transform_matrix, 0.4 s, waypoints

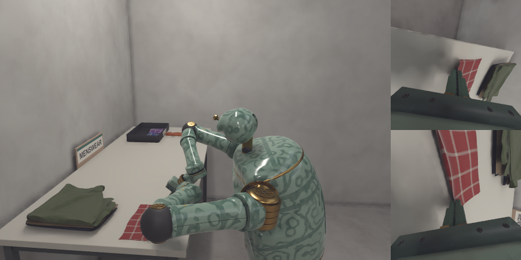R 507 -101 802, 63 -1 -78, 78 0 63, 2. L 512 106 800, 63 -2 -78, 77 -3 63, 2. Base. Camera 264 1025 1436, 10 -96 -25, -100 -10 0
right matrix: 0.010 0.776 0.631 0.507 1.000 -0.004 -0.010 -0.101 -0.005 0.631 -0.776 0.802; gripper: 0.002
left matrix: 0.030 0.775 0.632 0.512 1.000 -0.027 -0.015 0.106 0.005 0.632 -0.775 0.800; gripper: 0.002
base: 0.000 0.000 0.000

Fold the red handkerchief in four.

right matrix: 0.010 0.769 0.639 0.507 1.000 -0.008 -0.006 -0.102 0.001 0.639 -0.769 0.804; gripper: 0.012
left matrix: 0.030 0.775 0.632 0.513 1.000 -0.026 -0.015 0.106 0.005 0.632 -0.775 0.801; gripper: 0.017
